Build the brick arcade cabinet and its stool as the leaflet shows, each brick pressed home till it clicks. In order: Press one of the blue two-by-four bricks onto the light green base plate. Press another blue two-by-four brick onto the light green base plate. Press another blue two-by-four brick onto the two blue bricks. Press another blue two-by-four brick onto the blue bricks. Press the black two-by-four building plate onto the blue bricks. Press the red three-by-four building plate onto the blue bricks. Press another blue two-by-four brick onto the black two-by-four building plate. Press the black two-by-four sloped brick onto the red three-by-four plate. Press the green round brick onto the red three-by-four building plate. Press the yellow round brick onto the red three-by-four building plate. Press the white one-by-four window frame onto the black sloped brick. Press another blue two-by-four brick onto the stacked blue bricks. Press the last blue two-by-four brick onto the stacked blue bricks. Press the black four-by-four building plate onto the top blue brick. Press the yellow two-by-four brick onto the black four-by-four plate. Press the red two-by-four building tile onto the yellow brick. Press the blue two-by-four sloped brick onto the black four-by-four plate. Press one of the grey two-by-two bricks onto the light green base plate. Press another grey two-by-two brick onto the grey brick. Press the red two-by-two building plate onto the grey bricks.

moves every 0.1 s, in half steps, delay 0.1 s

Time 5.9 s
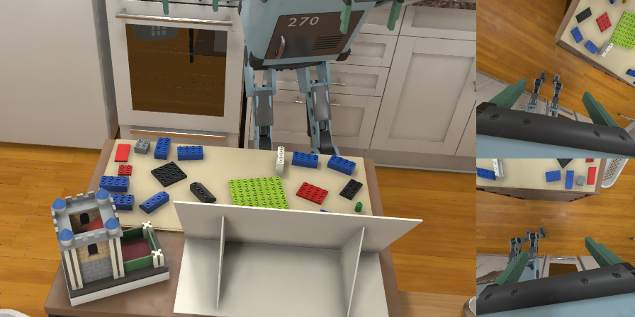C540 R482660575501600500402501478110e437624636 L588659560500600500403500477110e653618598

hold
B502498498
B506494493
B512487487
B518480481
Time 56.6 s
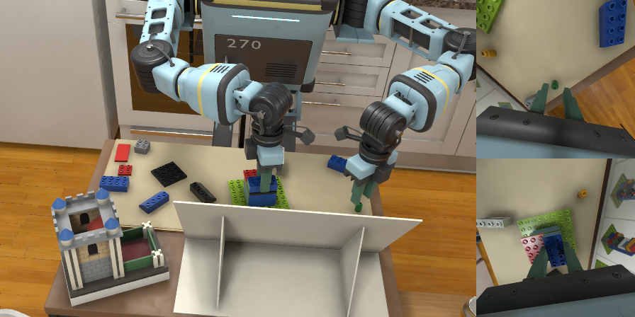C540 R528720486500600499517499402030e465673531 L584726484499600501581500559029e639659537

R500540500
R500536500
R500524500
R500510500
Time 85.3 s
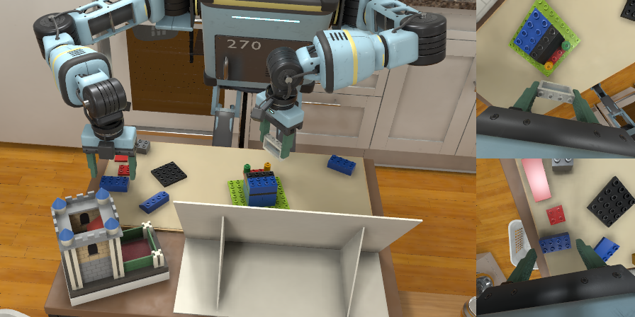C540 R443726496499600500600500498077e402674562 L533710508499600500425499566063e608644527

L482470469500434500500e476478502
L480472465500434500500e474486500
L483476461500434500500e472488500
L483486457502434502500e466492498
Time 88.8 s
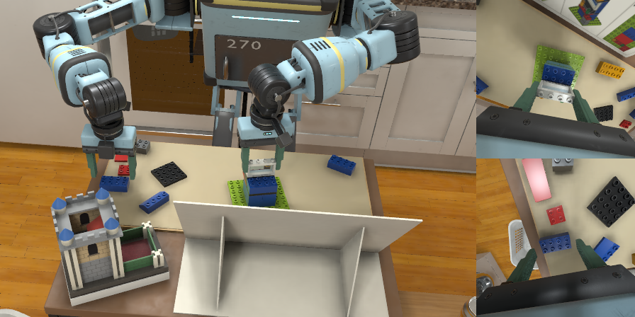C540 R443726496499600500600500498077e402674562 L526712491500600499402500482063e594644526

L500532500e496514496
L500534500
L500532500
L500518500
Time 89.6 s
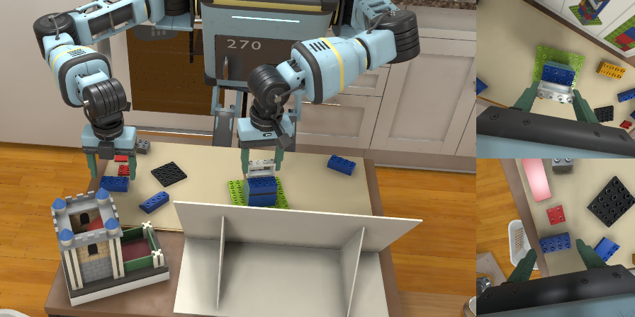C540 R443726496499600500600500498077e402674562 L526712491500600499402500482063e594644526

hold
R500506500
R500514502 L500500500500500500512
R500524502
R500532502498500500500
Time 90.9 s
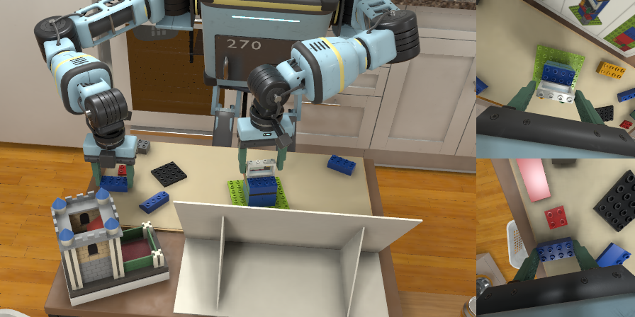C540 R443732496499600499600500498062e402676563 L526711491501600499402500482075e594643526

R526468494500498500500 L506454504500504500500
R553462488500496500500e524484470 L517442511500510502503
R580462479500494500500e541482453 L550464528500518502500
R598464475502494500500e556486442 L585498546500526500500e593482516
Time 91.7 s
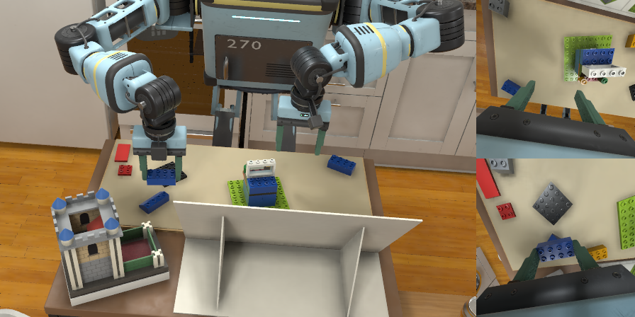C540 R480717486500600500600500507062e424671543 L555712507500600499402500520078e624641533

R616470472498490500500e593482452 L595556553502538500500e596530539
R616470472498490500500e601480459 L591554552502534500500e587530546
R614470476500492498500e605480465 L579546546500526500500
R616470480500492498500e608478473 L564536536500520500500
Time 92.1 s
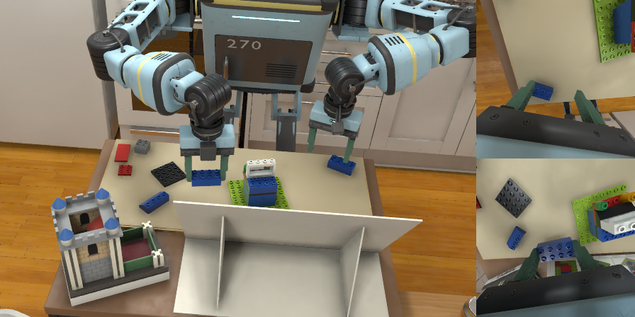C540 R506710481500600500599500513062e446666533 L574723517499600499409499542078e643647542

R615476492500492500500 L542524525500512500500
R608482505498492500500 L525514516500506500500
R583500524 L512508507
R554518532500496500500
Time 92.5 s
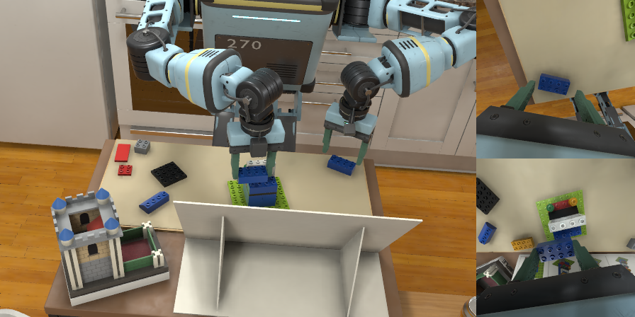C540 R526708483500600499598500518062e465664531 L579725520499600499411499547078e649650546

R527528522 L498500500500500498500
R508526507
R500514502500500498500
hold
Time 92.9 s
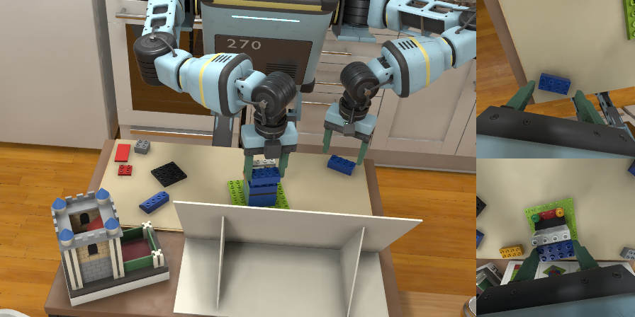C540 R528713485500600500598500519062e466667531 L579725520499600499412500547078e649650546

hold
hold
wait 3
R498506502500502502500
R496510506
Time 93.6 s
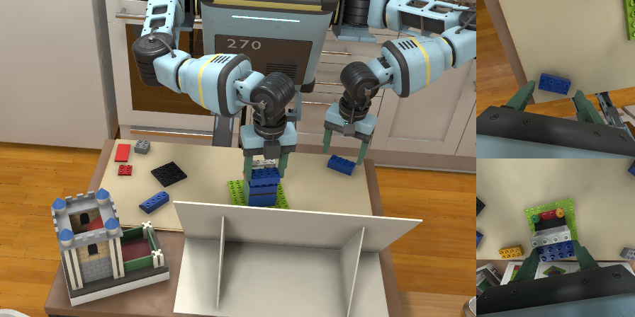C540 R528713485500600500598500519062e466667531 L579725520499600499412500547078e649649546

R496510506
R498508502
R500506502
R498502502
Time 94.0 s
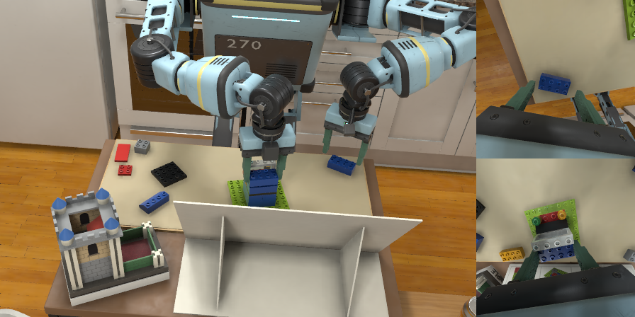C540 R528715486500600499598500518062e464668531 L579725520499600499412500547078e649649546

R498502500
R498502498
R500502496
R502502496
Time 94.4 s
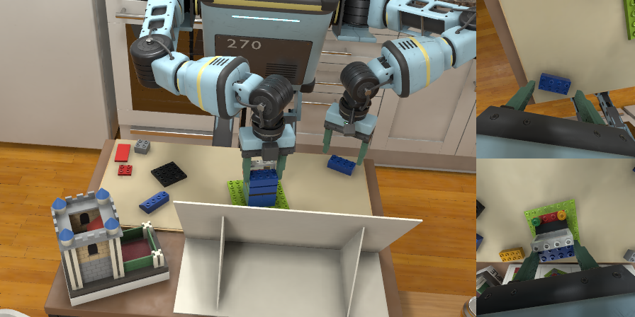C540 R528715486500600500598500518062e465668531 L579725520499600499412500547078e649650546

R502502498 L500500498
R504502500
R502502502
hold
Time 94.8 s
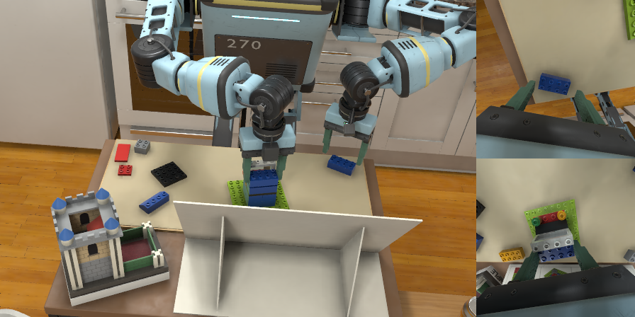C540 R528715486499600500598501518062e465668531 L579725520499600499412500547078e649650546

hold
R500504500
R500510500
R500518500
R500530500
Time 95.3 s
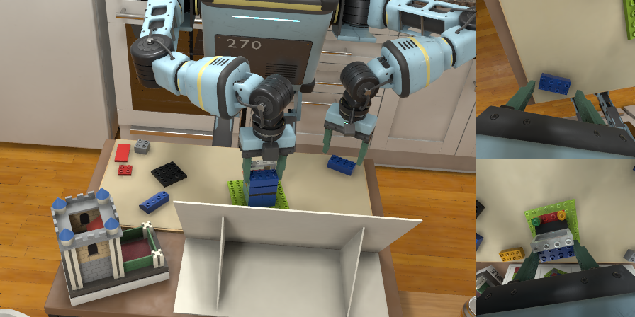C540 R528715486500600499598500518062e464668531 L579725520499600499411500547078e649649546

R500540500e498514500
R500540500
R500534500
R500522500
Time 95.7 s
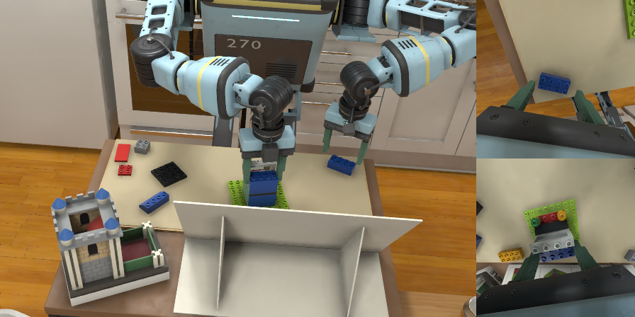C540 R528716486500600499598500518062e464668531 L579725521499600499412500547078e649650546

R500508500
R500506500
hold
hold
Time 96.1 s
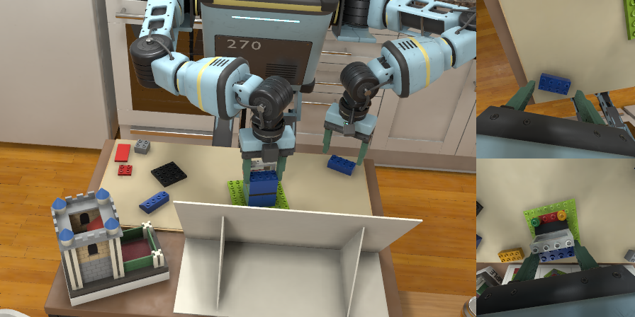C540 R528716486500600499598500518062e464668531 L579725520499600499412500547078e649650546

hold
R500502500 L502506498
R500500500502500500512 L502514496
L502526496500500498500
L500534498502502496500
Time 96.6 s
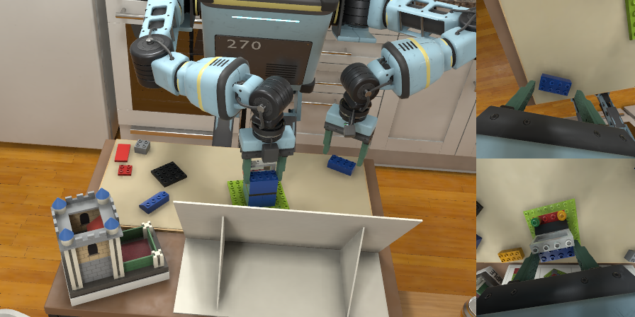C540 R528716486500600499598500518069e464668531 L579727520499600499411500547078e648651545

R500500500500500500500 L500528500
L500518500500500500460
L500510500500500500460
L500504500500500500460
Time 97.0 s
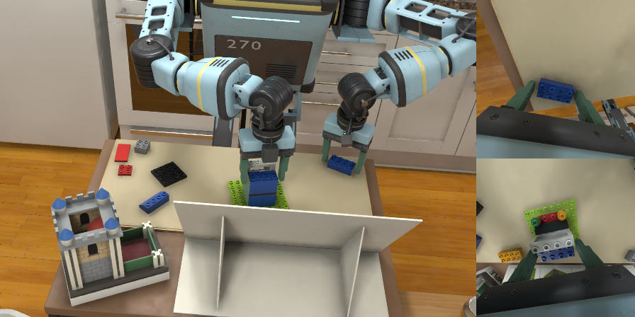C540 R528715486500600499598500518074e464668531 L579733520501600500412501547069e647653544

L498500500500500500460
R500500500 L500500500500500500490
R500490502 L500500500500500500490
R500476502500502500500 L500498500500500500490
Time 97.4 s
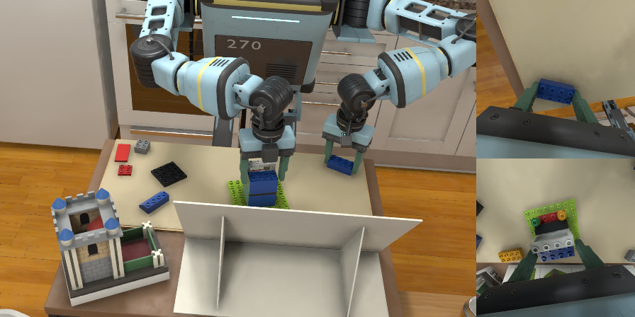C540 R528715486500600500598500518074e464668531 L579733520501600500412501547062e647653544

R498458500500516500500 L500490500
R492448499500532500503 L498478500500498500500
R474452496500548500500 L492460493500494500500e494474502
R454466493500560500500 L481444481500488500500
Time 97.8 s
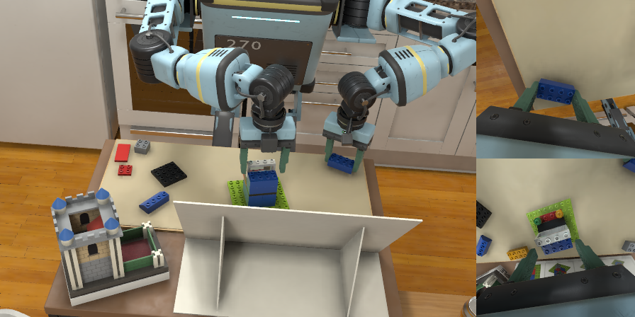C540 R526706486500600499600500502077e463663531 L579729520501600500411501546062e647650544

R444488496500566500500e454492505 L463436461500482500500
R442506504500568500500 L448432444500476500500
R443520512500570500500 L436436433500472500500
R447526516500568500500 L429442429500468500500
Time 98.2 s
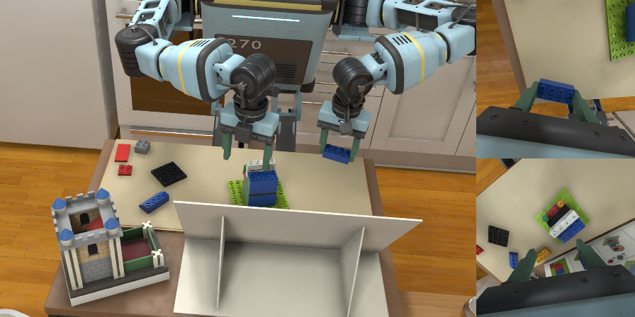C540 R513705487500600499585500447077e451664532 L568714508501600500404501529062e636643538

R453522519500568500500 L425446427498468500500
R454522521500568500500 L423450427498468500500
R456524521500568500500e451516515 L417456430498466500500e400480469
R456526521500568500500e451514517 L408464438500466500500e392484473
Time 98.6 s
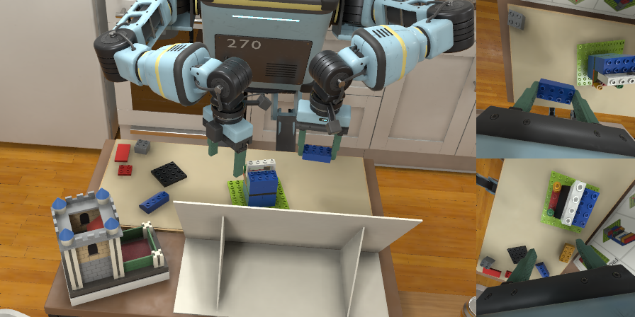C540 R504709490500600499554499416077e440668535 L553704494501600500400501508062e616639531

R456526523500568498500e453516519 L401478451498470500500e391496478
R456524523500568498500 L402496463498474500500e395508483
R456526525502570500500 L421520477498480500500e417516488
R456526525502568500500 L447538486498486502500
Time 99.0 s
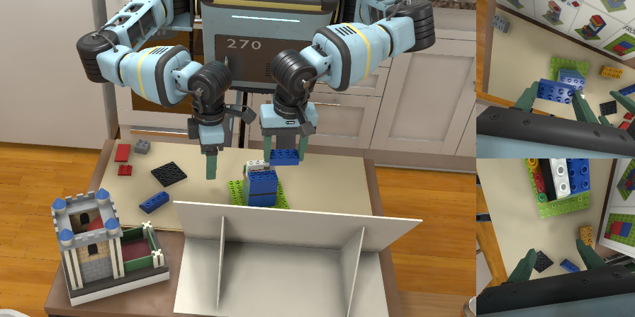C540 R495715495500600499506499400077e430672540 L532700485502600501401502486062e594640527

R456526525500568500500 L474538492
R454528525500568500500 L494528498500498500500
R452530527500568500500 L502514500
R450534529500566500500
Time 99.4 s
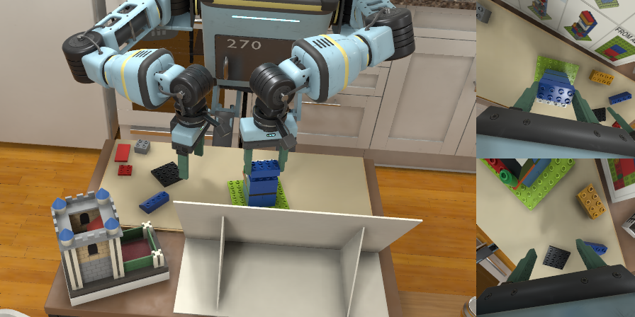C540 R483722502500600499450499414077e420677546 L528707484501600500402501482062e591643526

R456532525500556500500
R463530519500546500500
R475524514500532500500
R485518509500518500500
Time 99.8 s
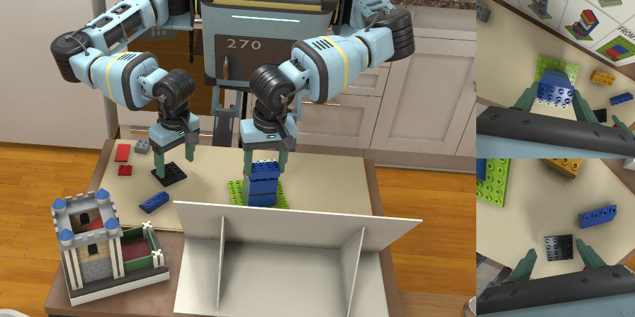C540 R476728506499600499424499435077e413681553 L528707484501600500402501482062e591643526

R494510504500508500500
hold
hold
L498506504
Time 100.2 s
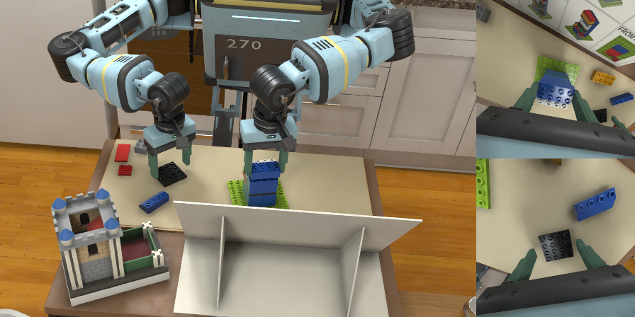C540 R474729507499600499421499439077e412681553 L528707484501600500402501482062e591643526

L498510506
L498512506
L500510504500498500500
L500506504
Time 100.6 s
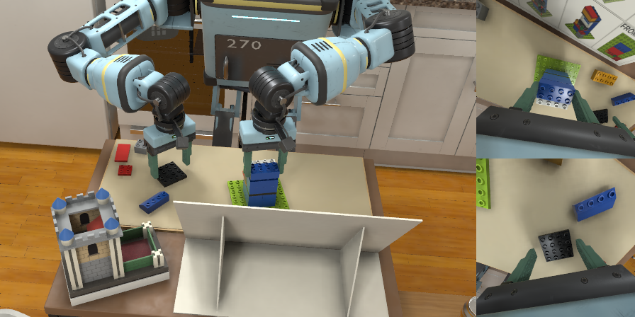C540 R475729507499600499421499439077e412681553 L527709485501600500402501482062e591644526

hold
L498504500
L496502498
L498502496
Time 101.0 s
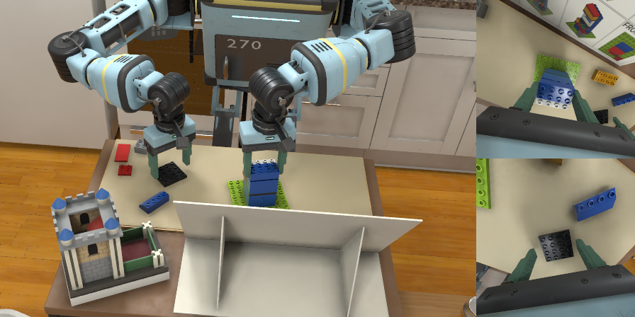C540 R475729507499600499421499439077e412681553 L527709485501600500402502481062e591644526

L500504496
L502504496
L504504498
L504504500
